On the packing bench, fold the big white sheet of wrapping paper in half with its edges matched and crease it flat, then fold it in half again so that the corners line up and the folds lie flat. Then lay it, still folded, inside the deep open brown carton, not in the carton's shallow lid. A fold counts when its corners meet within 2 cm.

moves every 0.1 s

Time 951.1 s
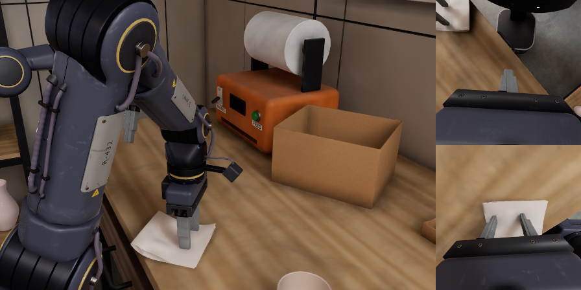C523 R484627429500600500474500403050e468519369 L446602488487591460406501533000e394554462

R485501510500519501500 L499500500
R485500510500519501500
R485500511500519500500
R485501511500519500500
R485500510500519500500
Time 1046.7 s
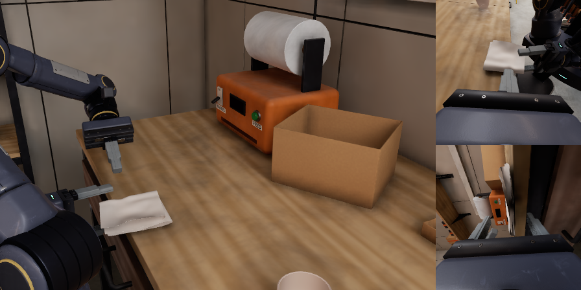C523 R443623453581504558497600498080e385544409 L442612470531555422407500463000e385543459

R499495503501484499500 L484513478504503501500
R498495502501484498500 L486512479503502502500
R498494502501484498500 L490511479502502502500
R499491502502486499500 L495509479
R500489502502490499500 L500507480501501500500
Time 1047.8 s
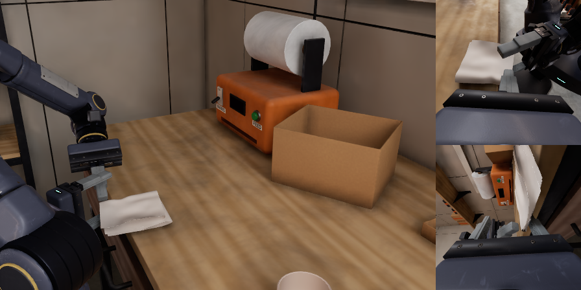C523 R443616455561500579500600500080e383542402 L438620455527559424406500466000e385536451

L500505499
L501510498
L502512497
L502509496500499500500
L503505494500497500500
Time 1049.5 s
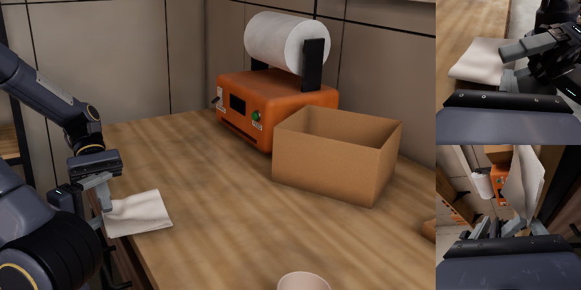C523 R443617455561500579500600499081e383542402 L441624450537559428411500454000e384535449

L502501494
Le504500497
hold
hold
L500499498
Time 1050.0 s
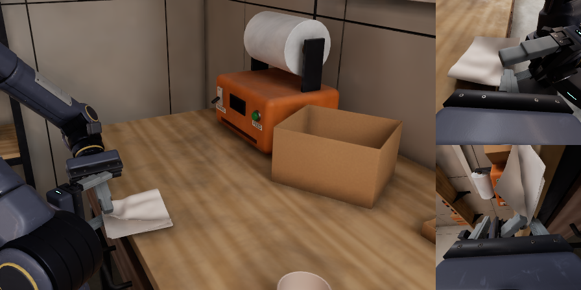C523 R443617455561500579500600500081e383542402 L442624449539559429412500452000e385534447

L500495499
L499491500
L498487503
L499484510
L501482517
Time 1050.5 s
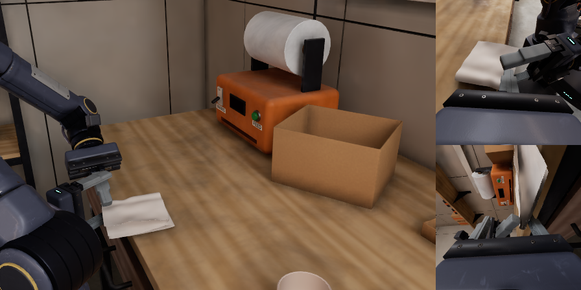C523 R443616455561500579500600500080e383542402 L441619451539559429412500452000e382532447

L504483527
L507484535
L508485539
L507486535
R500499499 L506488529
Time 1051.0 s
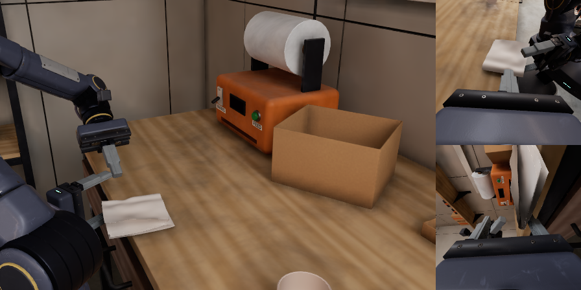C523 R443616455561500579500600500080e383542402 L444611468539559429412500452000e383537454

L505492520
L503496510e505507504
hold
L500499499
hold
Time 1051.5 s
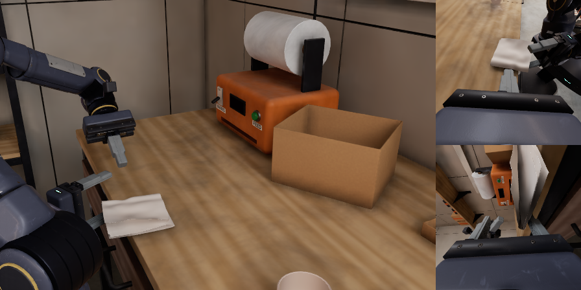C523 R443616455561500579500600500080e383542402 L446609474539559429412500452000e385540456

hold
R500505498500501500500
R501509496500503500500
R503510491500509500500
R505509485499515501500
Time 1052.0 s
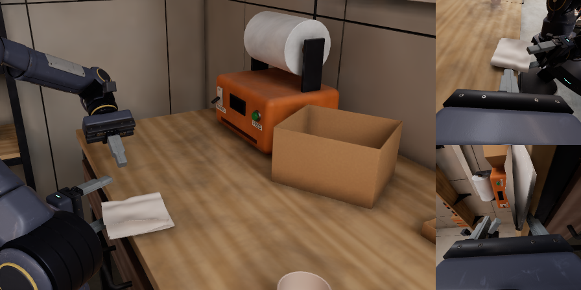C523 R443619453565500576500600500080e381545404 L446609474539559429412500452000e385540456

R506507481499518501500
R507506480499520501500
R508504480499520501500
R509503481499518502500
R508502482500516501500
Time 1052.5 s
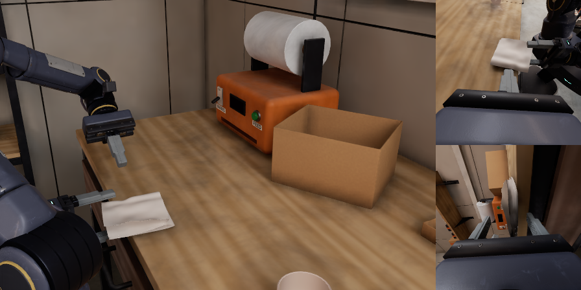C523 R447622444586503550498600498080e384544407 L446609474539559429412500452000e385540456

R507501485500514501500
R504500491500508500500
R502500496500503500500
hold
hold
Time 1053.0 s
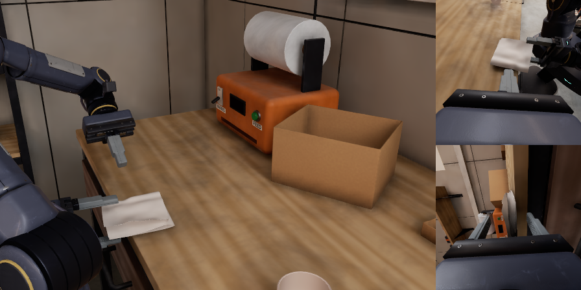C523 R449623440592503538497600499080e386544409 L446609474539559429412500452000e385540456

hold
Le491500508
Le481500515
Le477501518
Le478503518
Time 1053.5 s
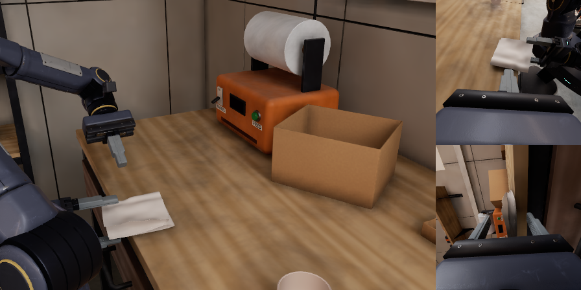C523 R449623440592503539497600499080e385544409 L446609474539559429412500452000e379540461

Le479505517
Le479507518
Le480508517
Le480509517
Le481511517
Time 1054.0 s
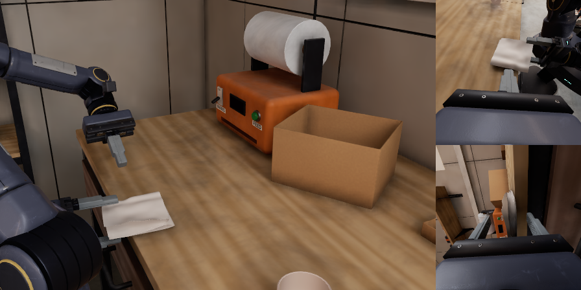C523 R449623440592503539497600499080e386544409 L446609474539559429412500452000e368544469

Le482513517
Le483515517
Le483516517
Le484517516
Le485518515
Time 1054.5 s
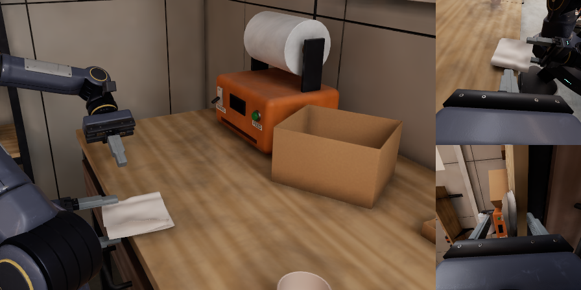C523 R449623440592503539497600499080e385544409 L446609474539559429412500452000e358551478

Le487520515
Le487522515
R500500499500500500486 L502500497502499501538e491514509
R500503499 L504500491506497504500e497498499
R500504499 L507499484509496507500e503482489
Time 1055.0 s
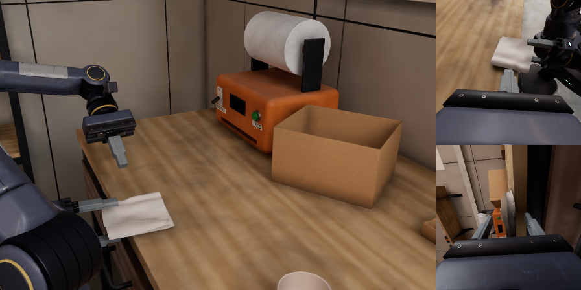C523 R449624440592503539497600498065e385544410 L447609472538564433414499450000e353557483

R501505499 L509500480512495509500
R501504499 L510501480513494510500
L510500479514494510500
L509500479514494510500
L510500478515494510500
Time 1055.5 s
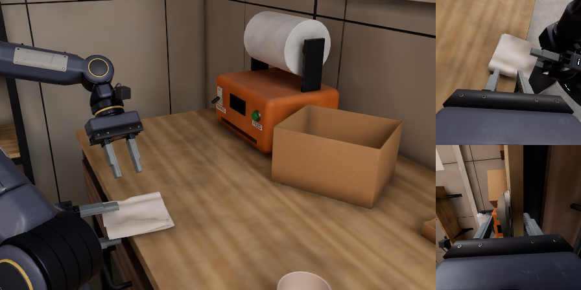C523 R449625440592503538497600498066e384546411 L451610463532581452419497441038e359544472

L510500478514493511500
L510500479514493510500
L509501480514494510500
L510501479514494510500
L510503478514494511500
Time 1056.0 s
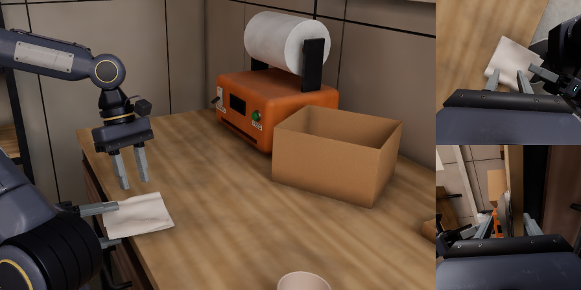C523 R449625440592503538497600498066e384546411 L456611453520595477427498432038e370534458

L510507477514494511500
L509512478512494511500
L508516478511494511500e532506482
L507519481509495509500e528512493
L504519488505497505500e518512501
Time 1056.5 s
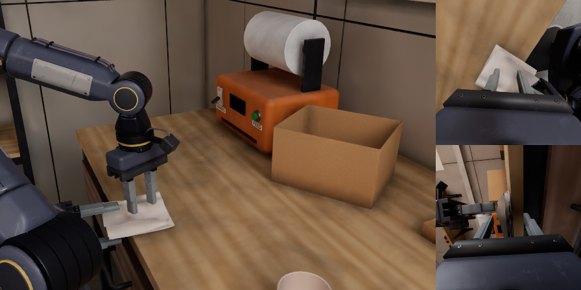C523 R449625440592503538497600498066e384546411 L461617442502600498434500425038e386534447

L502518494e511509503
L500514498501500500500e505505502
L499511499
L499509499
L500507499
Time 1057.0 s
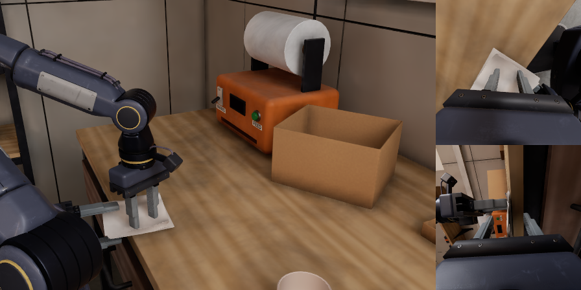C523 R449625440592503539497600498066e384546411 L461625440500600500435500424038e389537448

L500506500
L500504500
L499502499
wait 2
L500500499
L500500499500500500490
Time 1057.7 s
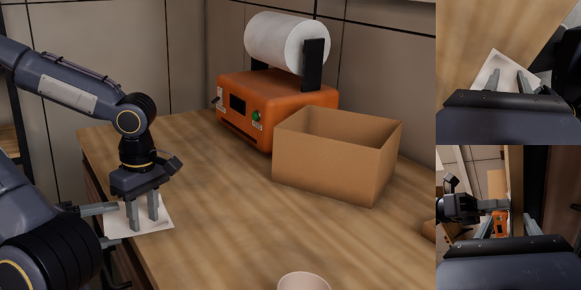C523 R449625440592503539497600498066e384546411 L461626440500600500435501424038e389538448

L500500500500500500490
L500500500500500500490
L500500500500500500490
L500500499500500500494
hold
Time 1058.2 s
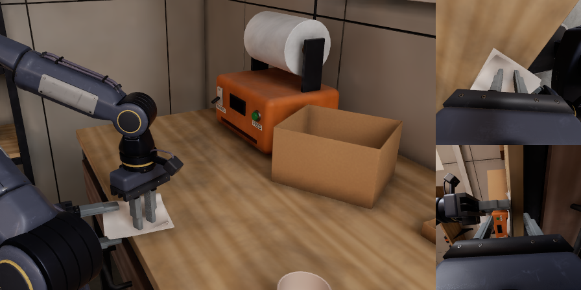C523 R449625440592503539497600498066e384546411 L462626441500600500435500424023e390538448

L500500499500500500497
L500500499500500500490
L500500500
L501500501500500500509
L502500501
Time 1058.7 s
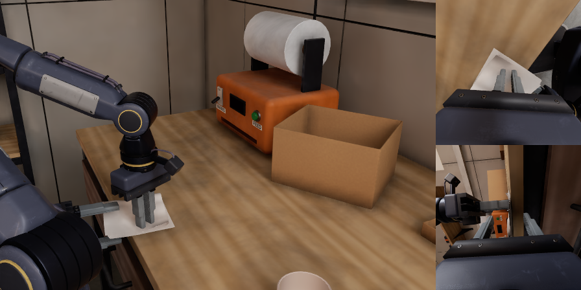C523 R449625440592503539497600498066e384546411 L462626441500600500435500424013e390538448

L501500501
hold
hold
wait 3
L500496499500500500522
L500491499
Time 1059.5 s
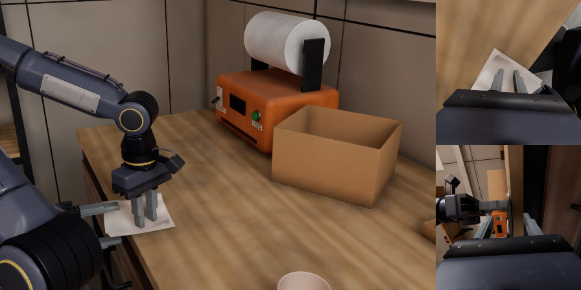C523 R449625440592503539497600498066e384546411 L462626441500600500435500424022e390538448

L499488498
L499486498
L499484498
L499483498
L499488499
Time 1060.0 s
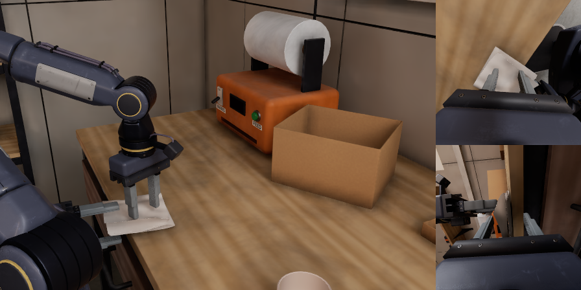C523 R449625440592503539497600498066e384546411 L462618441500600500435500424044e388536447

hold
hold
hold
hold
L498508501
L498515502
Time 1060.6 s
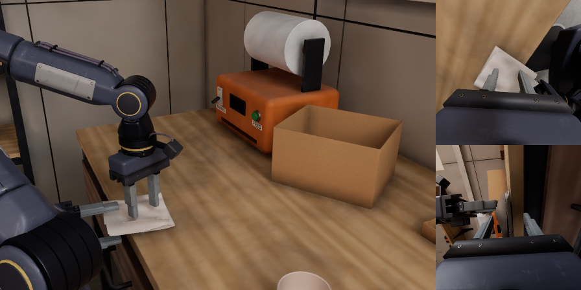C523 R449625440592503539497600498066e384546411 L461620441500600500435500424044e387536447

L498517502
L499513500
L499510499
L500508499e502504504
L500506499e502504504
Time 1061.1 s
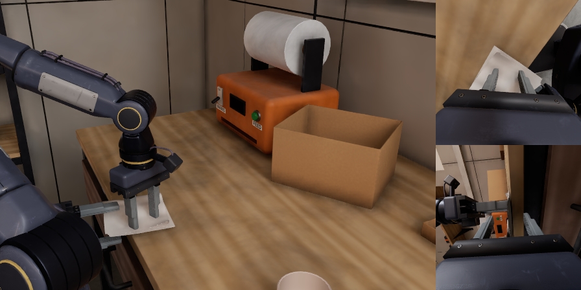C523 R449625440592503539497600498066e384546411 L461626442500600500435500424044e389538448

L500505499
L500503499
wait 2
L500503499500500500490
L500503500500500500490
L500503500500500500490
hold
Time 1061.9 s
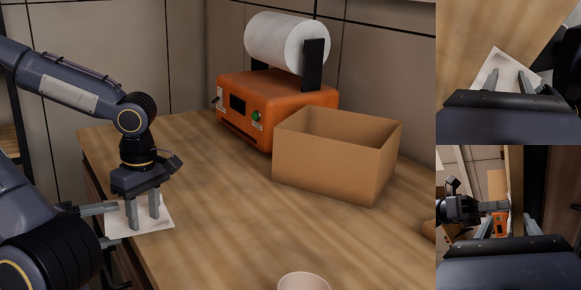C523 R449625440592503539497600498066e384546411 L461627442500600500435500424037e389538449

hold
L500502500500500500490
hold
hold
hold
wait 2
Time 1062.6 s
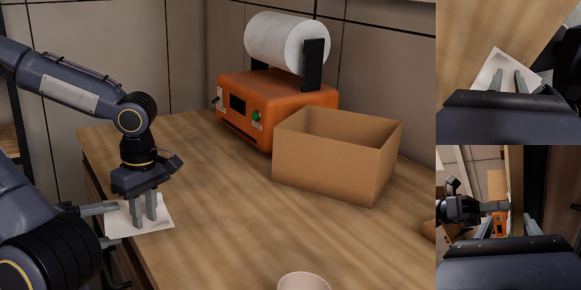C523 R449625440592503539497600498066e384546411 L461627442500600500435500424026e389538449

hold
L500503500
L501503501
L502502502
hold
L500503500
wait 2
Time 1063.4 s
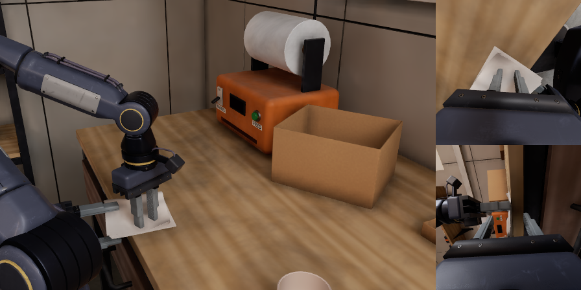C523 R449625440592503539497600498066e384546411 L462627443500600500435500424026e390539449

L499497500
L499491499
L500486499
L500484499
L500481499
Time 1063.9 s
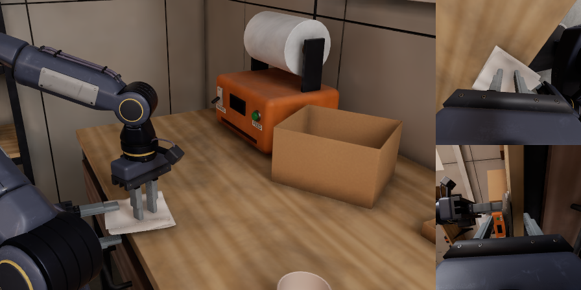C523 R449625440592503539497600498066e384546411 L462621443500600500435500424025e388537448

L499480499
L500486499
hold
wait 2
L499500499
R500499498500500500460 L499498500
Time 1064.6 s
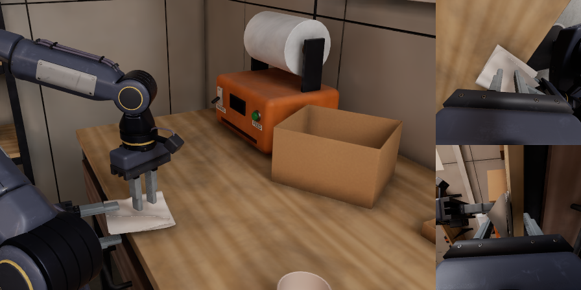C523 R449625440592503539497600498066e384546411 L462617443500600500435500424025e387536447

R503498496500500500460 L499487507
R506497494500500500460 L497476515
R505497495500500500460 L494471524497500496500
R502498497500500500460 L492473530493501493500e473497521
R499499499500500500465 L490481532490501489500e467500527
